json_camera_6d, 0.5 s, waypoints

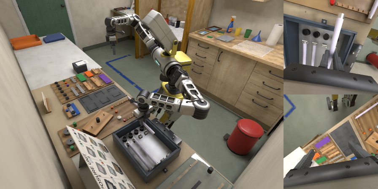R -226 -352 1278, -1 77 63, 29 61 -74, 110. L 7 171 993, -1 76 64, 78 -39 48, 14. Base. Camera 888, 1 -77 -64
{"right": {"position": [-0.226, -0.352, 1.278], "rotation": [0.957, -0.175, 0.231, 0.289, 0.610, -0.737], "gripper": 0.110}, "left": {"position": [0.007, 0.171, 0.993], "rotation": [-0.622, -0.511, 0.594, 0.783, -0.392, 0.482], "gripper": 0.014}, "base": [0.000, 0.000, 0.000]}

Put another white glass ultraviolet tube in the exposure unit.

{"right": {"position": [-0.226, -0.352, 1.278], "rotation": [0.957, -0.175, 0.231, 0.290, 0.611, -0.737], "gripper": 0.110}, "left": {"position": [0.035, 0.253, 0.955], "rotation": [-0.623, -0.504, 0.598, 0.782, -0.392, 0.484], "gripper": 0.008}, "base": [0.000, 0.000, 0.000]}
